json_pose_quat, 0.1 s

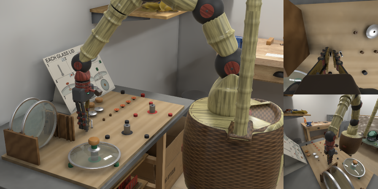R 628 53 48, -1 0 -100, -17 -98 0, 12. Base. Camera -52 1391 772, 28 -89 -37, -95 -30 1
{"arm": {"position": [0.628, 0.053, 0.048], "rotation": [0.002, 0.996, -0.087, -0.004], "gripper": 0.012}, "base": [0.000, 0.000, 0.000]}

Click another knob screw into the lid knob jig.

{"arm": {"rotation": [0.001, 0.996, -0.087, -0.003], "gripper": 0.000}}
